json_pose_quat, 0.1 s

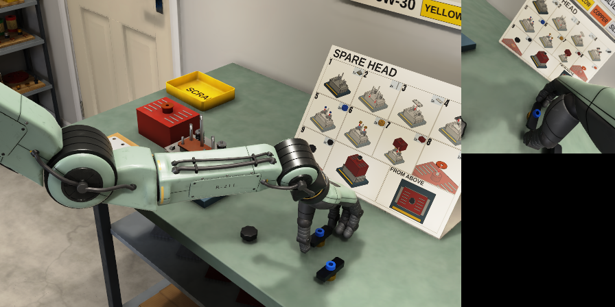R 785 -179 30, 0 0 -100, 99 14 0, 74, tips 20 10 149, 28 104 150, 5 101 150, -16 98 146. Base. Camera 111 -810 785, 49 69 -53, 81 -58 0
{"arm": {"position": [0.785, -0.179, 0.030], "rotation": [0.001, 0.657, 0.754, -0.001], "gripper": 0.074, "thumb": [0.020, 0.010, 0.149], "index": [0.028, 0.104, 0.150], "middle": [0.005, 0.101, 0.150], "ring": [-0.016, 0.098, 0.146]}, "base": [0.000, 0.000, 0.000]}

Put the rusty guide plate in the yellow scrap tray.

{"arm": {"gripper": 0.079, "thumb": [0.020, 0.007, 0.149], "index": [0.028, 0.105, 0.150], "middle": [0.005, 0.105, 0.150], "ring": [-0.016, 0.106, 0.146]}}
